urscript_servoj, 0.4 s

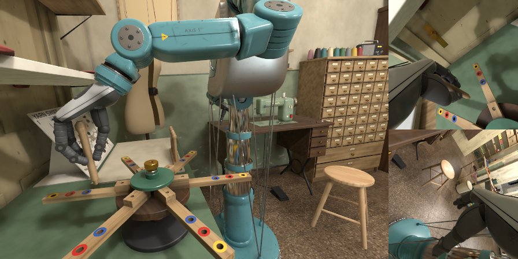R joints -31 49 -33 116 -129 81 28, 2 -254 79, 3 28 -96, -100 -4 -4, 96, tips 15 -12 123, 21 106 124, 4 106 125. L joints -3 52 7 83 42 -51 18, 414 575 208, 0 -1 -100, -91 -41 0, 5, tips 16 -37 124, 24 -59 125, 6 -57 125. Torso joints 539. Base. Camera 204 900 329, 2 -97 -24, -100 -1 -5
servoj([-0.5337, 0.8554, -0.5809, 2.0245, -2.2438, 1.4174, 0.4948]) # right
rq_move(0) # right
set_thumb([0.015, -0.012, 0.123]) # right
set_index([0.021, 0.106, 0.124]) # right
set_middle([0.004, 0.106, 0.125]) # right
servoj([-0.0518, 0.9041, 0.1190, 1.4485, 0.7286, -0.8975, 0.3185]) # left
rq_move(241) # left
set_thumb([0.016, -0.037, 0.124]) # left
set_index([0.024, -0.059, 0.125]) # left
set_middle([0.006, -0.057, 0.125]) # left
set_torso([0.539])
set_base([0.000, 0.000, 0.0000])

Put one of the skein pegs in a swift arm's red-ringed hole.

servoj([0.1252, 0.9509, 0.0787, 1.0324, 0.9559, -0.7733, -0.0221]) # left
rq_move(255) # left
set_thumb([0.016, -0.047, 0.121]) # left
set_index([0.022, -0.054, 0.123]) # left
set_middle([0.006, -0.051, 0.123]) # left
